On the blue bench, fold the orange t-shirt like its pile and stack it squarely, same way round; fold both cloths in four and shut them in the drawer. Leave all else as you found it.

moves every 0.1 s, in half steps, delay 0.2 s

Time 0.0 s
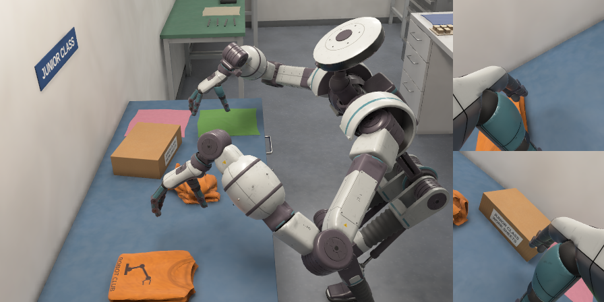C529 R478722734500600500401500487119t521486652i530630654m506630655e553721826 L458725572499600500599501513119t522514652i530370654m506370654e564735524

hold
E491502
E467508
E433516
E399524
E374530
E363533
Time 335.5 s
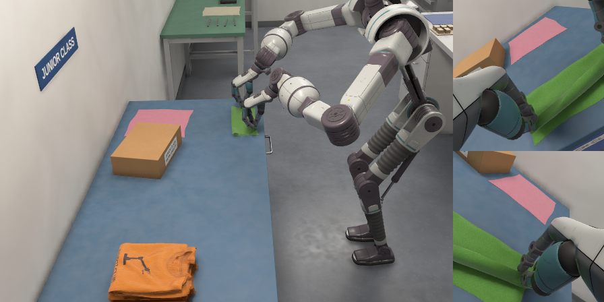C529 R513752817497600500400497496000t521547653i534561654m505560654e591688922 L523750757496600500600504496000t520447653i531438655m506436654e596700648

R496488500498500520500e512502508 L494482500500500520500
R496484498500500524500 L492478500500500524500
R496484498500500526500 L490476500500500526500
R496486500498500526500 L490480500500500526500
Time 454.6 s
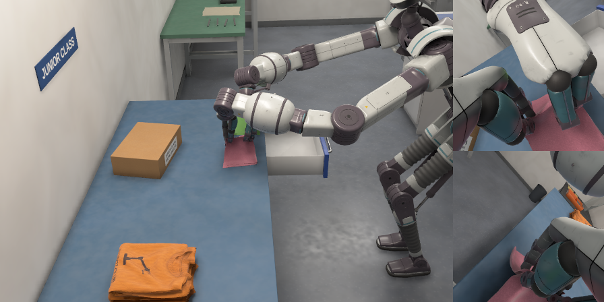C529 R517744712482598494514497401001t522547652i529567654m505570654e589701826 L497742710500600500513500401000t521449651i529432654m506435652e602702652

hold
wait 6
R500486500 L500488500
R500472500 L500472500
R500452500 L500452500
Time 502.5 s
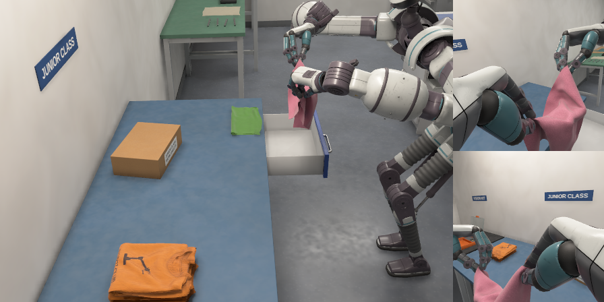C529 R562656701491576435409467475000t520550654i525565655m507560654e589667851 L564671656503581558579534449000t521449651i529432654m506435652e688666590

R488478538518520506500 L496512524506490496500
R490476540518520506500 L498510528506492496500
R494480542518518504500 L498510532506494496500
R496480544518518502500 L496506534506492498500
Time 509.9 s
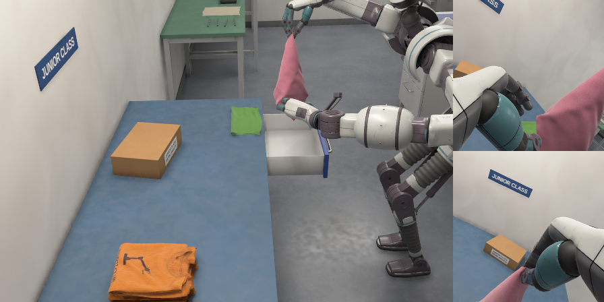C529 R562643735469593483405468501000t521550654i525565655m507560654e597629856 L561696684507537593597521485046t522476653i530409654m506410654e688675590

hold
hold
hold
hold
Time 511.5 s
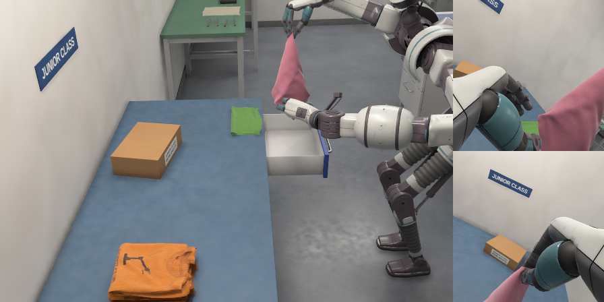C529 R562643735469593483405468501000t521550654i525565655m507560654e597629856 L561696684507537593597521485046t522476653i530409654m506410654e688675590

hold
hold
hold
hold
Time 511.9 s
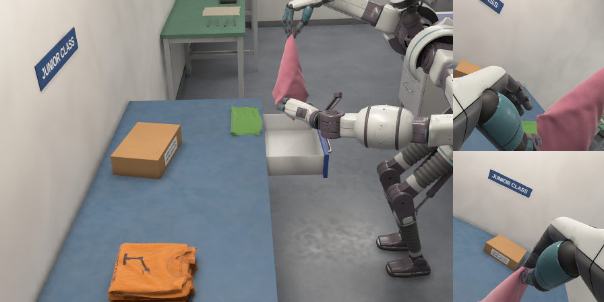C529 R562643735469593483405468501000t521550654i525565655m507560654e597629856 L561696684507537593597521485046t522476653i530409654m506410654e688675590

hold
hold
hold
hold
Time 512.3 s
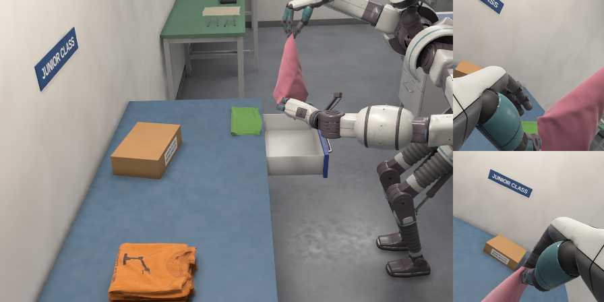C529 R562643735469593483405468501000t521550654i525565655m507560654e597629856 L561696684507537593597521485046t522476653i530409654m506410654e688675590

hold
hold
hold
hold
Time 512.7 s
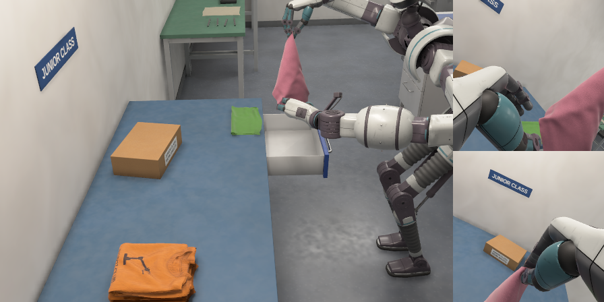C529 R562643735469593483405468501000t521550654i525565655m507560654e597629856 L561696684507537593597521485046t522476653i530409654m506410654e688675590

hold
hold
hold
hold
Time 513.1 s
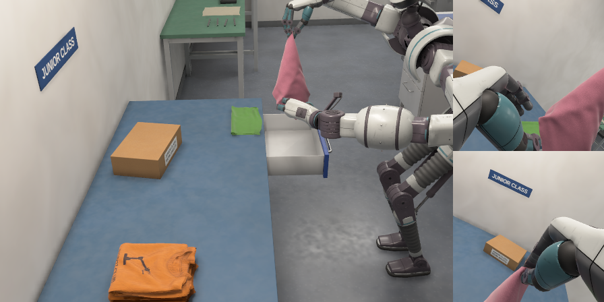C529 R562643735469593483405468501000t521550654i525565655m507560654e597629856 L561696684507537593597521485046t522476653i530409654m506410654e688675590

hold
hold
hold
hold
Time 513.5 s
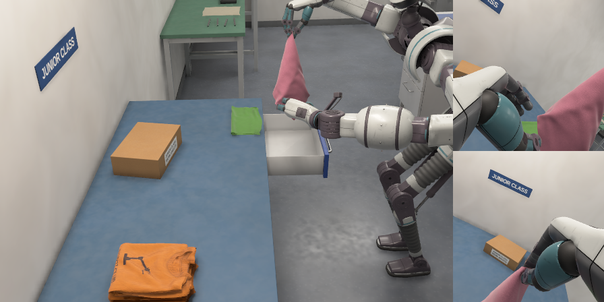C529 R562643735469593483405468501000t521550654i525565655m507560654e597629856 L561696684507537593597521485046t522476653i530409654m506410654e688675590

hold
hold
hold
hold
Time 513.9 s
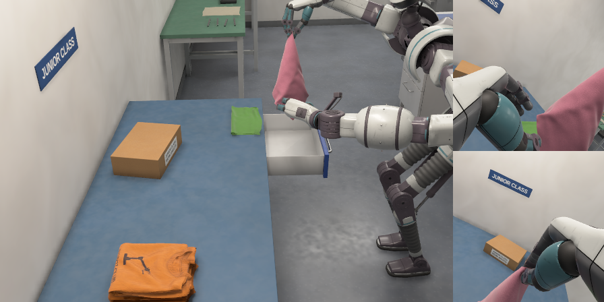C529 R562643735469593483405468501000t521550654i525565655m507560654e597629856 L561696684507537593597521485046t522476653i530409654m506410654e688675590

hold
hold
hold
hold
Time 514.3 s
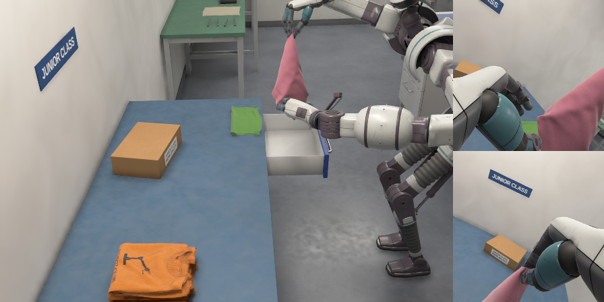C529 R562643735469593483405468501000t521550654i525565655m507560654e597629856 L561696684507537593597521485046t522476653i530409654m506410654e688675590

hold
hold
hold
hold
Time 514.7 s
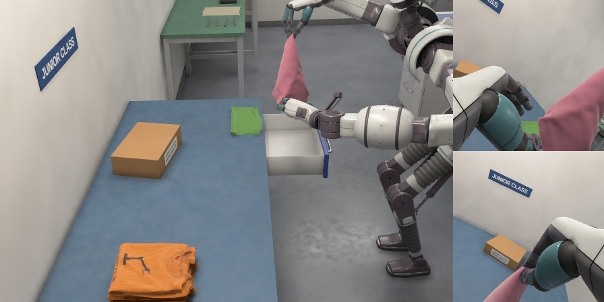C529 R562643735469593483405468501000t521550654i525565655m507560654e597629856 L561696684507537593597521485046t522476653i530409654m506410654e688675590

R500500500502494500500
R500500502502486500500
R498500504502476500500
R498500504502470498500
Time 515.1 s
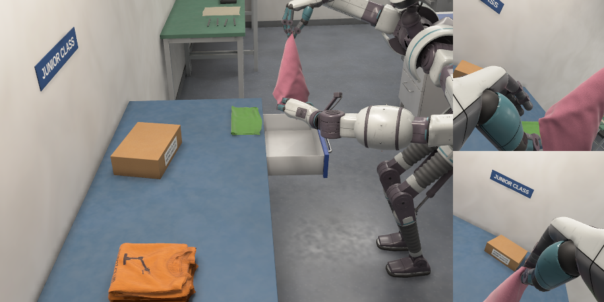C529 R562643735469594482405468497000t521550654i525565655m507560654e597630857 L561696684507537593597521485046t522476653i530409654m506410654e688675590

R498500504502466498500
R498500504502466498500
R498500504504466498500e508528536
R498498502504466498500
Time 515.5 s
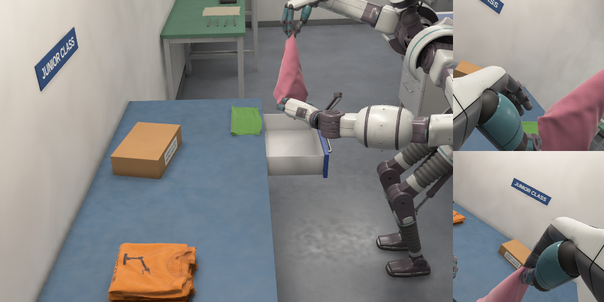C529 R561643736475594478408470475000t521550654i525565655m507560654e598636864 L561696684507537593597521485046t522476653i530409654m506410654e688675590

R498498502502466498500 L500500500
R498498502502466498500
R498500504502466498500e504528522
R498500502502464498500
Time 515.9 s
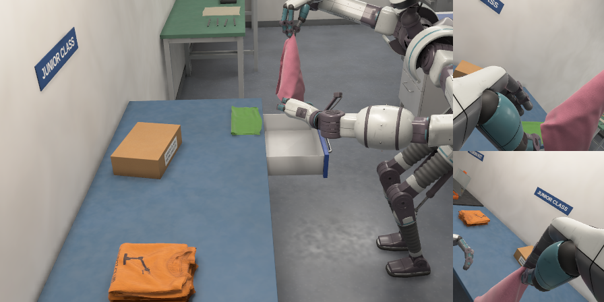C529 R562643736481595476416471455000t521550654i525565655m507560654e599640868 L561696684507537593597521485046t522476653i530409654m506410654e688675590

R498500502502464498500
R498500502502466498500
R498500500502466498500e498518504
R498500500504466498500
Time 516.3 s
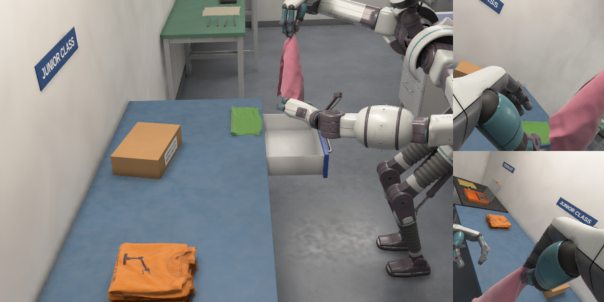C529 R561643736489596474431474432000t521550654i525565655m507560654e599647872 L561696684507537593597521485046t522476653i530409654m506410654e688675590

R498500502502466498500
R498500502502466500500 L500502500
R498500502502466500500
R500500500502466500500
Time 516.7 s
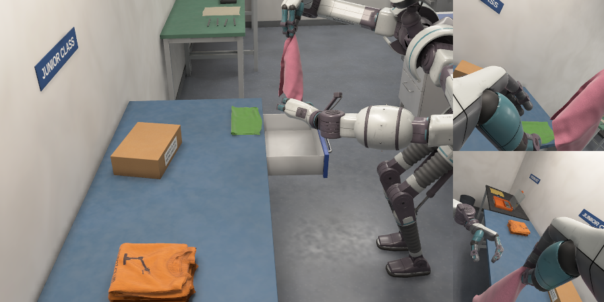C529 R561643737495596474448475418000t520550654i525565655m507560654e599650871 L561696684507537593597521485046t522476653i530409654m506410654e688675590

R500500500500466500500
R500500500502466500500
R500500500502466498500
R502500500502466498500
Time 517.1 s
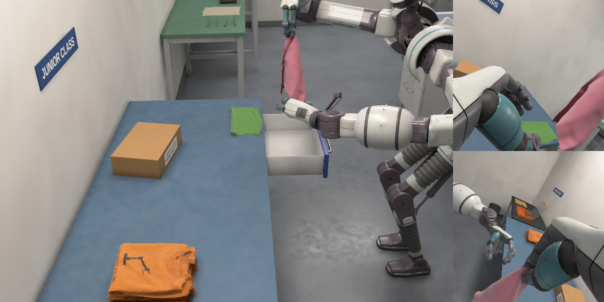C529 R562643737500597474470476408000t520550654i525565655m507560654e596655868 L561696684507537593597521485046t522476653i530409654m506410654e688676590

R502500500502466500500e488512474
R502500502502466500500
R502500502502468500500
R502498500502466500500
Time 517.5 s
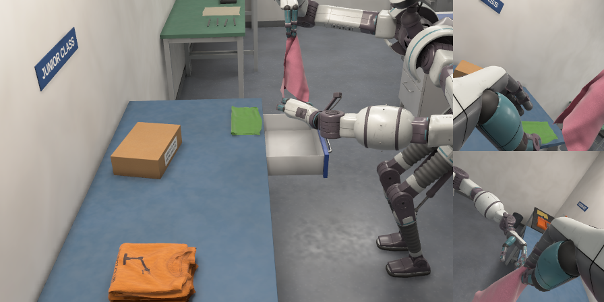C529 R562643737506597477493477403000t520550654i525565655m507560654e593659862 L561697684507537593597521485046t522476653i530409654m506410654e688676590

R502500500504466500500
R502502498504466500500
R502502498502470500500e490496466
R502500500502474500500
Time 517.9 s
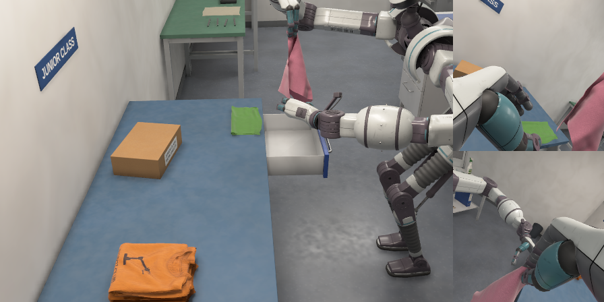C529 R563643737512597480520478405000t520550654i525565655m507560654e590661852 L561696684507537593597521485046t522476653i530409654m506410654e688676590

R504498502502480500500
R502500500502486500500
hold
hold
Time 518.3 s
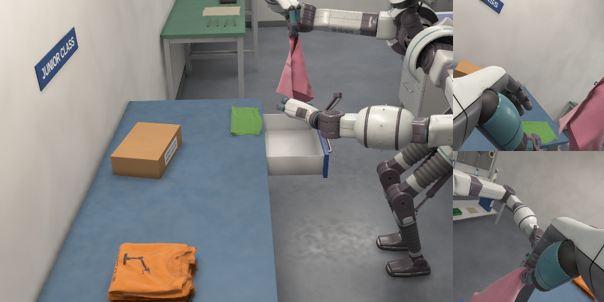C529 R564643738514598483535479409000t520550654i525565655m507560654e588660847 L561696684507537593597521485046t522476653i530409654m506410654e688676590

hold
hold
hold
hold
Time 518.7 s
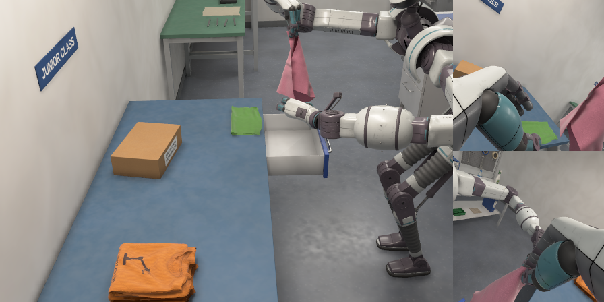C529 R564643737515598484535479409000t520550654i525565655m507560654e588660847 L561696684507537593597521485046t522476653i530409654m506410654e688676590

hold
hold
hold
hold
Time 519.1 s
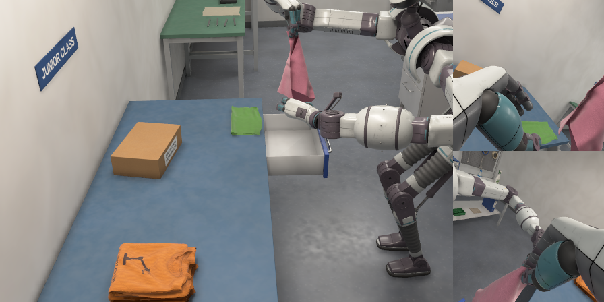C529 R564643737515598484535479409000t520550654i525565655m507560654e588660847 L561696684507537593597521485046t522476653i530409654m506410654e688676590

hold
hold
hold
hold
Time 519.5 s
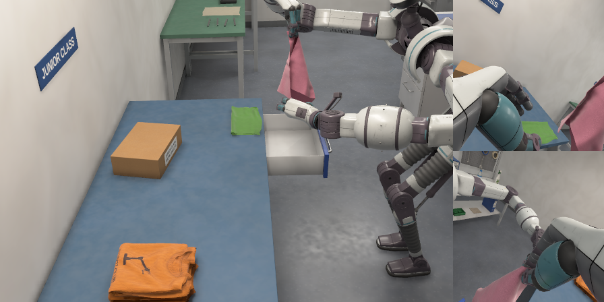C529 R564643737515598484535479409000t520550654i525565655m507560654e588660847 L561696684507537593597521485046t522476653i530409654m506410654e688676590

hold
hold
hold
hold
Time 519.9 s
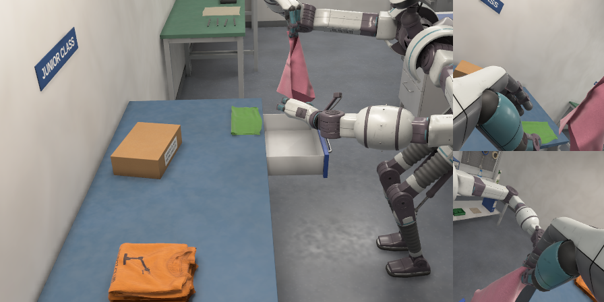C529 R564643737515598484535479409000t520550654i525565655m507560654e588660847 L561696684507537593597521485046t522476653i530409654m506410654e688676590

hold
hold
hold
hold
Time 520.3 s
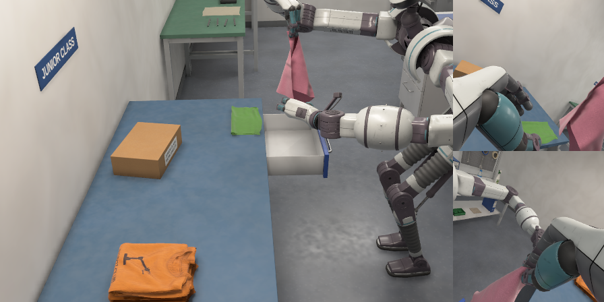C529 R564643737515598484535479409000t520550654i525565655m507560654e588660847 L561696684507537593597521485046t522476653i530409654m506410654e688676590

hold
hold
hold
hold
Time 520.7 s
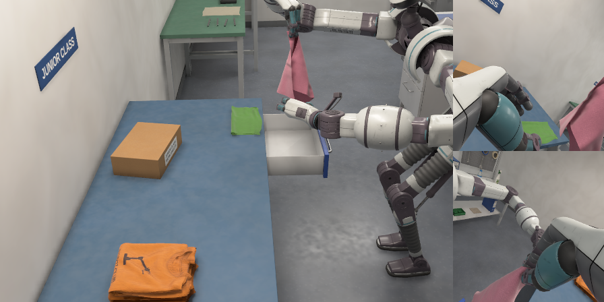C529 R564643737515598484535479409000t520550654i525565655m507560654e588660847 L561696684507537593597521485046t522476653i530409654m506410654e688676590

hold
hold
hold
hold
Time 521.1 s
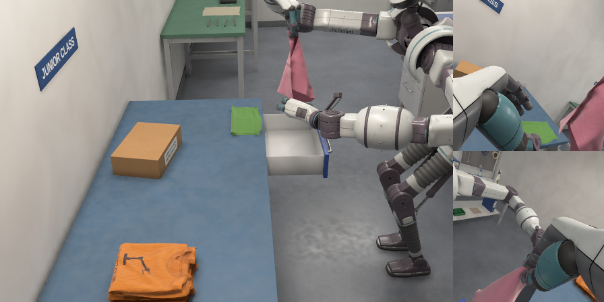C529 R564643737515598484535479409000t520550654i525565655m507560654e588660847 L561696684507537593597521485046t522476653i530409654m506410654e688676590

hold
hold
hold
hold
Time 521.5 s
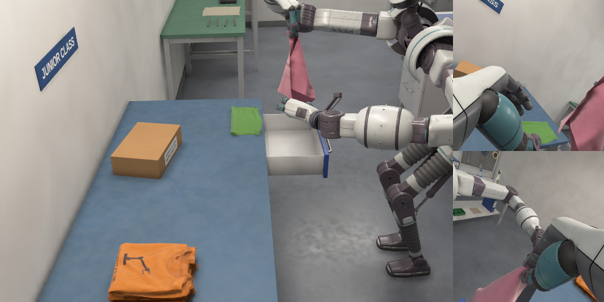C529 R564643737515598484535479409000t520550654i525565655m507560654e588660847 L561696684507537593597521485046t522476653i530409654m506410654e688676590

L504502510504498498500t500497500i500503500m500502500e506510500
L506506522506494498500t500493500i500506500m500504500e510514500
L510512538508490498500t500490500i500509500e510524502
L512512548510488496500t500496500i500504500m500504500e514532502
L512512552512486496500t500498500i500505500m499504500e514542504
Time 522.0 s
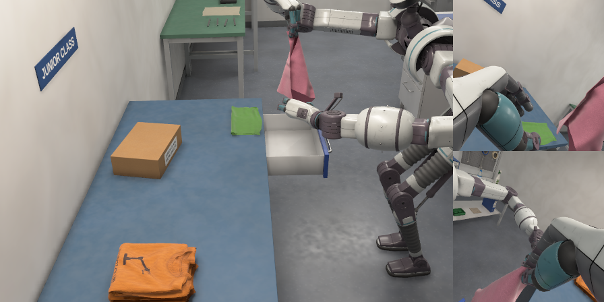C529 R564643737515598484535479409000t520550654i525565655m507560654e588660847 L562697687504535594597521488039t522471653i530413654m506412654e689677590

L510510552512484496500t500498500m499504500e510544506
L509512554512484496500m500504500e504546508
L505510554512486498500t500499500m500501500e498544508
L503508554510486498500t500492498i500506498m500503499e490534508
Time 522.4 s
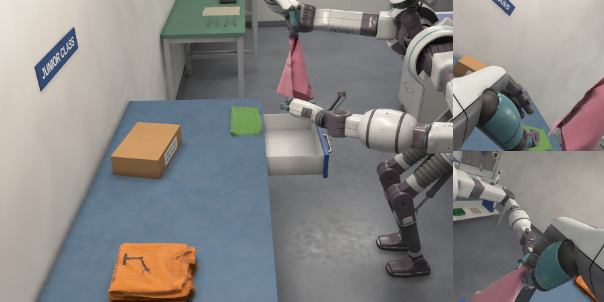C529 R564643737515598484535479409000t520550654i525565655m507560654e588660847 L564700700494526597598517501028t522466653i530419654m506417654e692687592

L500510552508486496500t499499500i500499500m500501500
L498508548508488498500t500497500i500502500
L496506542506492500500t500504501i500497501
L498504532504494498500t500499500i500501500
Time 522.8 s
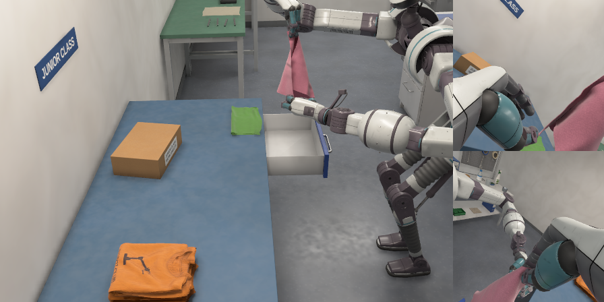C529 R564643737515598484535479409000t520550654i525565655m507560654e588660847 L564701711485519597598515512023t521463652i530420654m506419654e688692593

L498502522502496498500t500502500i500498500
hold
L500500502500498500500
L500500500
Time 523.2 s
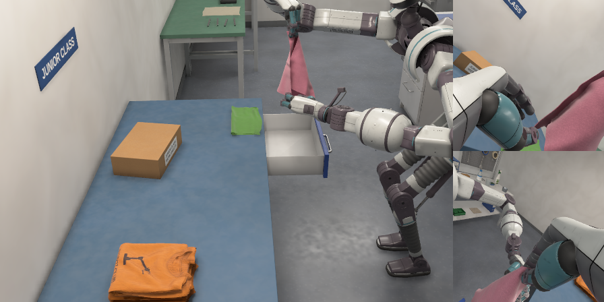C529 R564643737515598484535479409000t520550654i525565655m507560654e588660847 L563701716483517597598514515025t522465653i530420654m506419654e684692593

hold
hold
L498502504
L494502510
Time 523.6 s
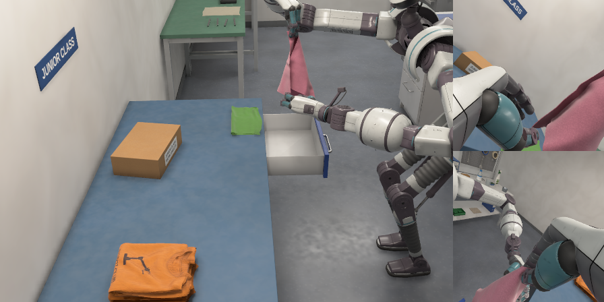C529 R564643737514598484535479409000t520550654i525565655m507560654e588660847 L563701716482517597598514516026t521465653i530419654m506419654e684691593

L490502520
L488502524e468488502
L488502524
L490502520
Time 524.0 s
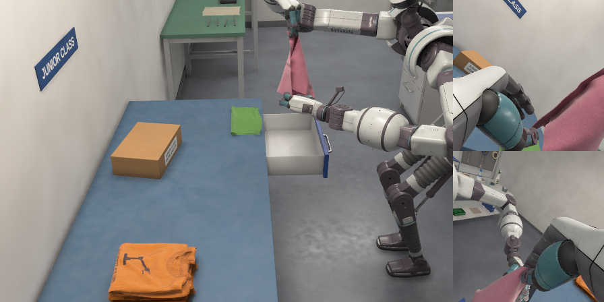C529 R564643737514598484535479409000t520550654i525565655m507560654e588660847 L562702719482517597598514516026t521465653i530419654m506419654e682691594

L494504516
L496502510
hold
hold
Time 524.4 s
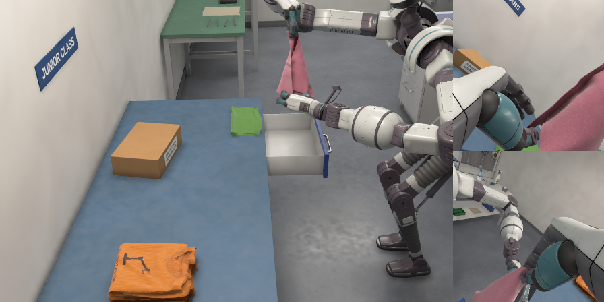C529 R564643737515598484535479409000t520550654i525565655m507560654e588660847 L560702723482517597598514515026t521465653i530419654m506419654e676690595

hold
L500496500t500498500i500502500m500503500
L502494500t500496500i500504500m500504500
Lm500504500
Li500504500m500504500
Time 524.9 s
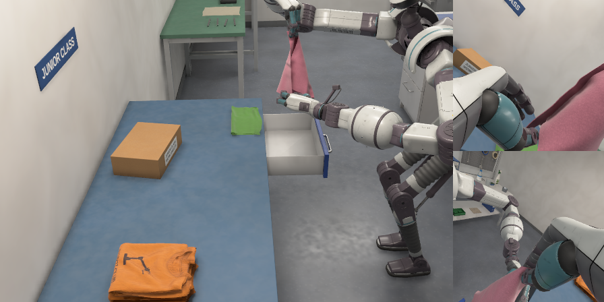C529 R564643737515598484535479409000t520550654i525565655m507560654e588660847 L560702723482517597598514516023t522464653i530421654m506421654e675690595

Lt500498500i500504500m500504500
Lt500498500i500504500m500504500
Lt500497500i500504500m500504500
Li500504500m500504500
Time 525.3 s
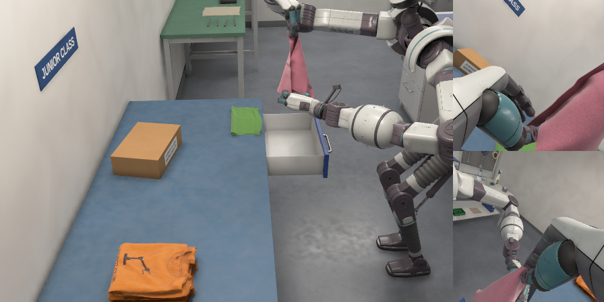C529 R564643737515598484535479409000t520550654i525565655m507560654e588660847 L560702723482517597598514516016t522461653i530425654m506426654e675689594

Lt500497500i500504500m500504500
Lt500497500i500504500m500505500
Li500504500m500505500
Lt499497500i500505500m500505500
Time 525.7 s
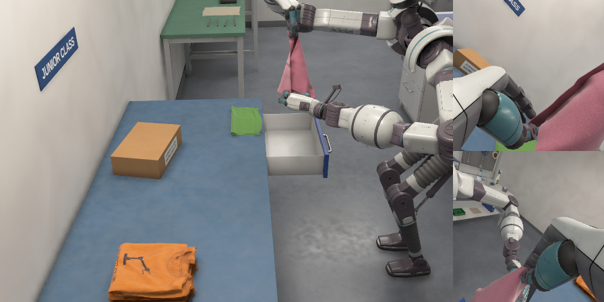C529 R564643737515598484535479409000t520550654i525565655m507560654e588660847 L560702723482517597598514516007t522457653i530430654m506431654e675690594

Lt499497500i500505500m500504500
Lt500497501i500505500m500505500
Lt500497500i500505499
Lt500495500
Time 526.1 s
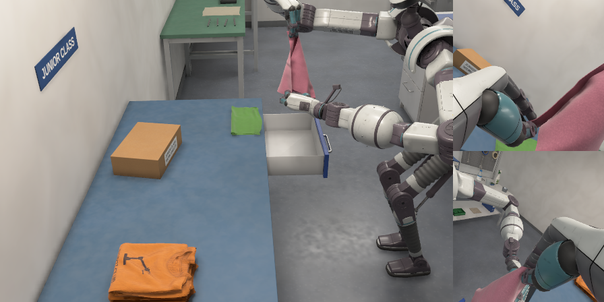C529 R564643737515598484535479409000t520550654i525565655m507560654e588660847 L560702723482517597598514516000t521455653i530435655m506436654e675690594

Lt500494500i500504499
Lt500497499i500502499
Lt501489496i500508497m500504498
Lt502479492i499515494m501507496
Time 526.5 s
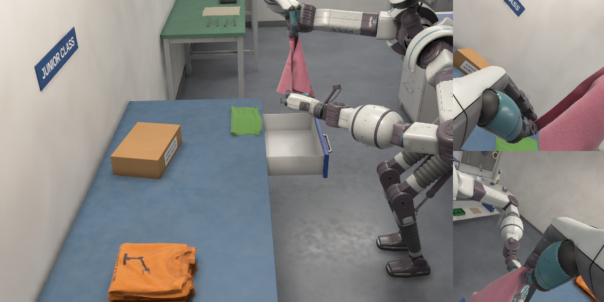C529 R564643737515598484535479409000t520550654i525565655m507560654e588660847 L560702723482517597598514516000t521454654i530436655m506438655e675690594

Lt503471489i499520492m501510495
hold
hold
hold
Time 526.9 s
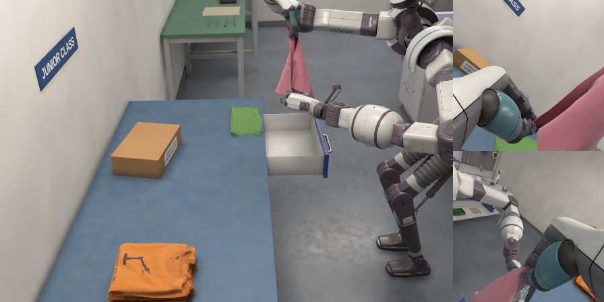C529 R564643737515598484535479409000t520550654i525565655m507560654e588660847 L560702723482517597598514516000t520452653i526437655m506440654e675690594

hold
hold
hold
hold
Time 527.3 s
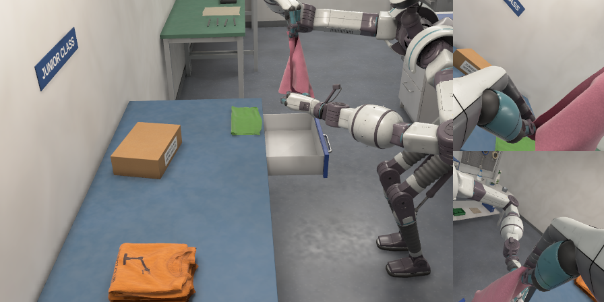C529 R564643737515598484535479409000t520550654i525565655m507560654e588660847 L560702723482517597598514516000t519453654i525437655m505440654e675690594

L500500500
hold
hold
hold
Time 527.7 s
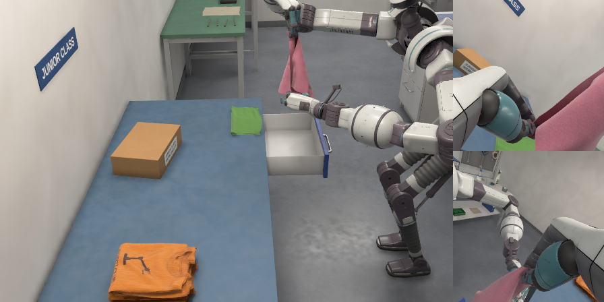C529 R564643737515598484535479409000t520550654i525565655m507560654e588660847 L560702723482517597598514516000t519453654i526437655m505440654e675690594

hold
hold
hold
hold
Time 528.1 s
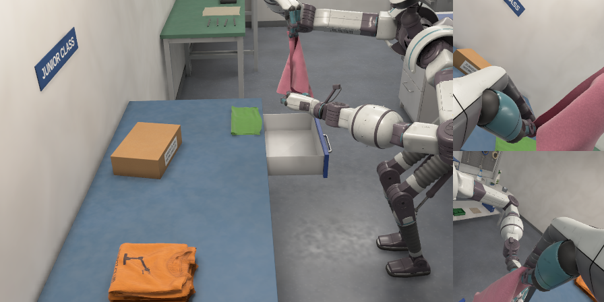C529 R564643737515598484535479409000t520550654i525565655m507560654e588660847 L560702723482517597598514516000t519453654i526437655m505440654e675690594

hold
hold
R500502500500498502500 L502492504498504502500
R500504500500496504500 L506484506496508506500
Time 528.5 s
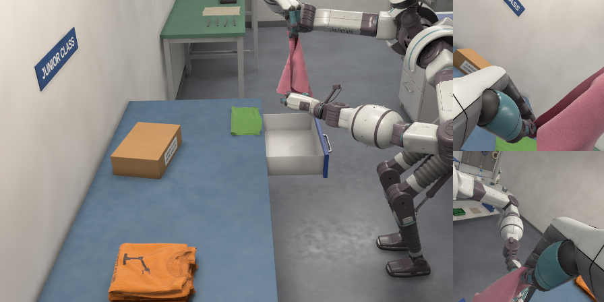C529 R564643737515598484535479409000t520550654i525565655m507560654e588660847 L560702723482517597598514516000t519453654i526437655m505440654e675690594

R498508500498494506500 L510474508492512508500
R498512502498492508500 L512470508490514510500
R496514502498492510500 L512468510490516512500
R496514500498492510500 L514472508488516510500
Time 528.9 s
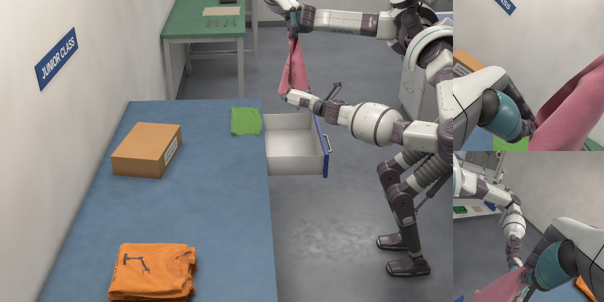C529 R563644737512598483539480410000t520550654i525565655m507560654e588660847 L562698725487520597598519509000t519453654i526438655m505440654e675688594

R498514500498492510500 L514476506486516508500e496484498
R498514500498492510500 L512478502486514508500e498486498
R496514500498492510500 L510486500486512508500
R496516500498492510500 L510482500484512508500
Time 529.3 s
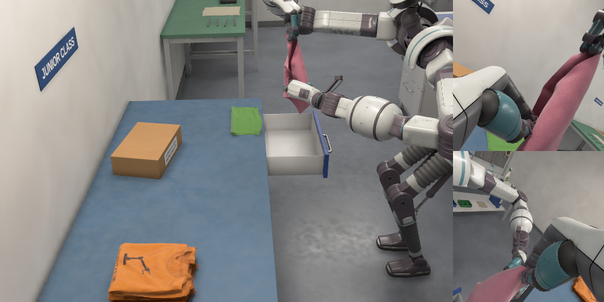C529 R562648738505598482546482413000t520550654i525565655m507560654e588663847 L566693726497530595596527494000t519453654i526438655m505440654e674684594

R496516500498492510500 L508486498482512506500
R496516502498492508500 L506488496482510504500
R496516500498492508500 L506492492480508504500
R496518500498494510500 L504492488480506506500
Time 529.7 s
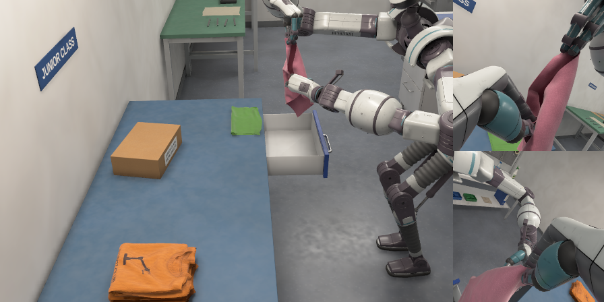C529 R561651738499598481552484416000t520550654i525565655m507560654e588665847 L568690725503541591594530483000t519453654i526438655m505440654e674680593

R498518500496494510500 L502494486480504504500
R498518500496492510500 L500496484480504504500
R496518500498492510500e502506506 L496494480478502504500
R496518500498492510500 L494494478478500502500
